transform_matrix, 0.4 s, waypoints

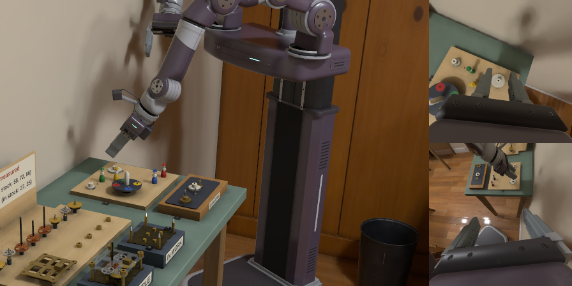R 310 -150 280, 47 50 -73, 70 -71 -4, 94. L 582 -1 78, 40 -43 -81, -73 -69 0, 37. Base. Camera 1569 1515 779, -62 -70 -35, -76 64 6
right matrix: 0.541 0.699 0.467 0.310 0.494 -0.714 0.496 -0.150 0.680 -0.038 -0.732 0.280; gripper: 0.094
left matrix: 0.555 -0.727 0.405 0.582 -0.584 -0.687 -0.434 -0.001 0.593 0.004 -0.805 0.078; gripper: 0.037
base: 0.000 0.000 0.000

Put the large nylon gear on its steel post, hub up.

right matrix: 0.541 0.699 0.467 0.310 0.495 -0.714 0.496 -0.151 0.680 -0.037 -0.732 0.280
left matrix: 0.550 -0.727 0.411 0.583 -0.584 -0.686 -0.433 -0.001 0.597 -0.002 -0.802 0.038; gripper: 0.030
